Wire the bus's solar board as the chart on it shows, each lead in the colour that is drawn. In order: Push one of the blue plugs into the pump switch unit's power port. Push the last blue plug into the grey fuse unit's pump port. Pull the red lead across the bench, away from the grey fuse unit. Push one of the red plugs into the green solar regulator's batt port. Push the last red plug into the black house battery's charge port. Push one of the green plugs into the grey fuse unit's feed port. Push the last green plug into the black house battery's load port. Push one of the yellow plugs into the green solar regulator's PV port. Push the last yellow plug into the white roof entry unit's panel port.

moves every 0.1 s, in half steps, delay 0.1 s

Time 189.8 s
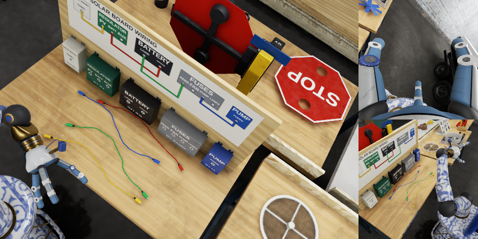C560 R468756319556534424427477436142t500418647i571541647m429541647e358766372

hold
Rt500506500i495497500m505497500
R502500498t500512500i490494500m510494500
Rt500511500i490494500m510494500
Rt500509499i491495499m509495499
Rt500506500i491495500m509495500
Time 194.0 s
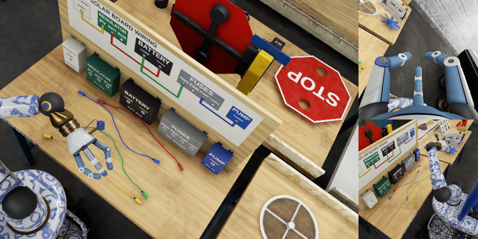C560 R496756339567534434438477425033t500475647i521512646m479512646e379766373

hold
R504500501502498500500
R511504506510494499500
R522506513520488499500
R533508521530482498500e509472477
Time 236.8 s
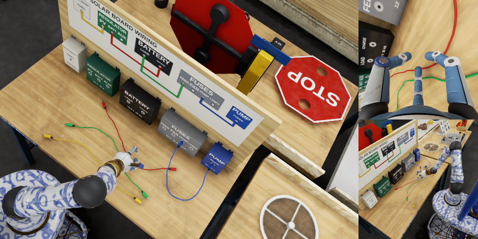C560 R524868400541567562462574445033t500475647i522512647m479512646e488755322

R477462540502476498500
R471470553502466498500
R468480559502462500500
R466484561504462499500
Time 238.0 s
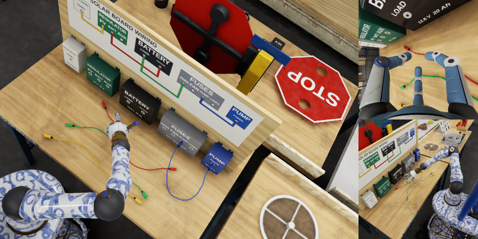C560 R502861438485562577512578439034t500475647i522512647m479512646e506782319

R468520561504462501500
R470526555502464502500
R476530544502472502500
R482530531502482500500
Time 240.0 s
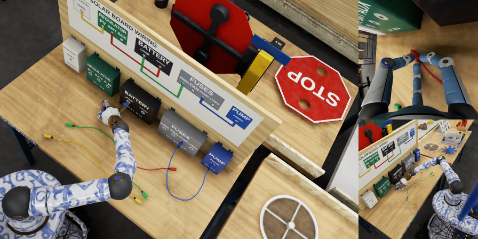C560 R489877461468560573524580445013t500484647i513503645m486503645e511805342

R498512502t500506500i497503502m503503502
Rt500500499i501506502m503504502
Rt500500499m504503501
R498502502m505503501
R500488500t500506498i496504500m503504500e501498492
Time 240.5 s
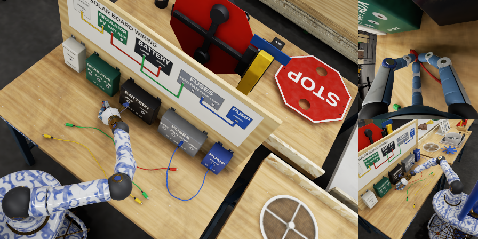C560 R489877461468560574524580445010t500484647i512502645m489501646e511805342

R506464487t500509497i492500498m507501497e501482480
R510446474m506499496
R507460479
R503486493
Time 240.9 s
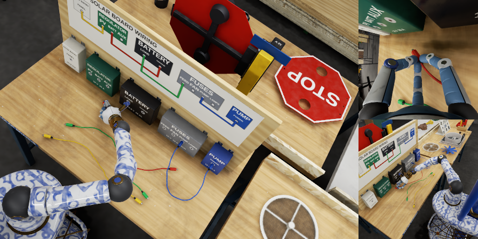C560 R490869458468560573524580445005t500490645i511505646m491504646e511800337

hold
Rt500501500i494498498m505499498
R498498498500502500500
R493490497500510500500i494498497
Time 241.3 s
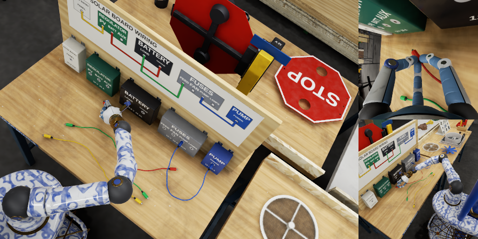C560 R490869458468560573524580445005t500490645i511505646m491504646e511800337

R485482496502518500500
R473476498502526500500
R464474501500532500500t500502499
R460474506500534500500i494497497m506498497
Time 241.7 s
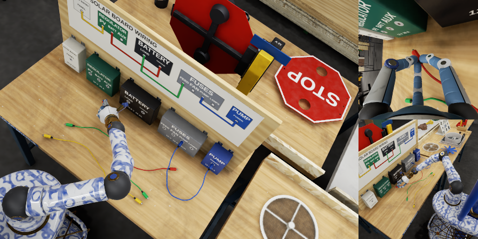C560 R486865458479560578515580442005t500490646i511505646m491504646e504780342

R463476511502536500500
R464480517502536500500
R465484521500536500500m506499497
R463488524500536498500
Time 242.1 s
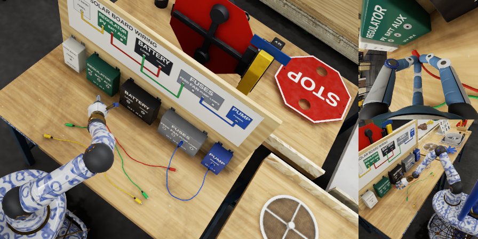C560 R478861460500559581499581441005t500490645i511505646m491504646e484761359

R463490526502536498500
R464490529502536498500i493498496
R466494533500536498500
R469498535500536498500
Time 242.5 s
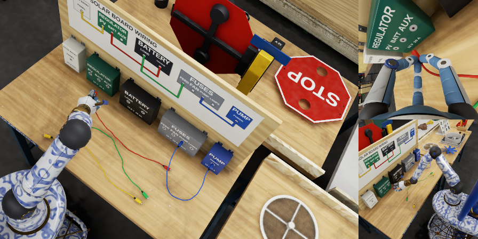C560 R472859466521558579485582444005t500490645i511505646m491504646e466755372

R471500539500534500500
R475502538500532500500
R483504535500528500500
R493506533500520498500
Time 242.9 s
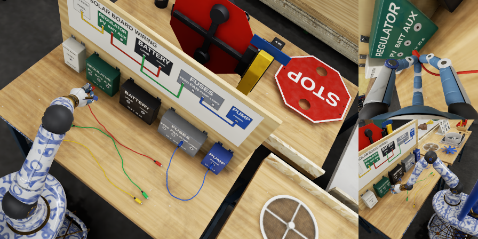C560 R467858473540557571472582450005t500490645i510505646m491504646e454758382

R502506530
R503504518498502500500t500502498
R501500506
R500500502500500500500
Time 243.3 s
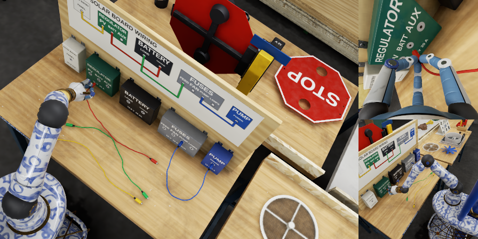C560 R467860478545558568469581451005t500490645i510505646m491504646e452760385

R500500500t500502499
R500500500
R500498502
R507502509
